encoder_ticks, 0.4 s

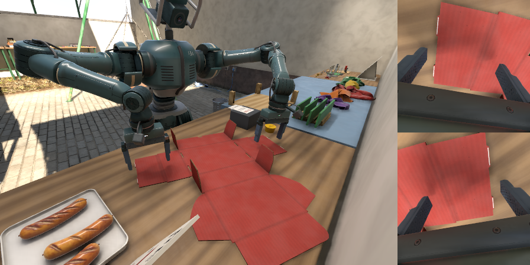R joints 109 60 -120 112 -84 71 -120, 421 -274 37, 1 6 -100, -20 -98 -6, 110. L joints 105 36 -120 86 -72 68 -149, 521 201 40, -1 -7 -100, -20 -98 7, 110. Torso joints 327. Base. Camera 903 -418 398, -73 51 -46, 56 83 3
3287,2731,677,3319,1087,2855,680,110,3248,2457,679,3023,1231,2825,351,110,327,0,0,2048

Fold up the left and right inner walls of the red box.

3250,2707,670,3306,1065,2827,690,110,3221,2443,670,3023,1206,2799,371,110,327,0,0,2048
